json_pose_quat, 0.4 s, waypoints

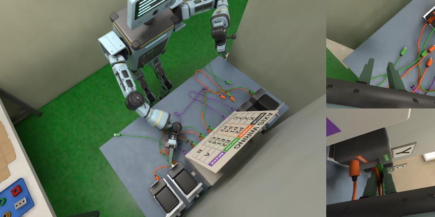R 737 -400 91, 65 -76 -7, 0 -8 100, 14. L 445 379 174, 35 24 -91, 58 -82 0, 31. Base. Camera 895 -493 1198, -37 23 -90, 64 76 -7
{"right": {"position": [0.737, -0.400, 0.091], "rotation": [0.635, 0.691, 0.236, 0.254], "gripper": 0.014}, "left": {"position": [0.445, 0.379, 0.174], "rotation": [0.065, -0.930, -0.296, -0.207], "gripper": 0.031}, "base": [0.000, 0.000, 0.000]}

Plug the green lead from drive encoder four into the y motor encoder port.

{"right": {"position": [0.740, -0.401, 0.090], "rotation": [0.632, 0.690, 0.243, 0.256], "gripper": 0.000}, "left": {"position": [0.448, 0.379, 0.172], "rotation": [0.066, -0.931, -0.295, -0.206]}, "base": [0.001, 0.000, 0.002]}
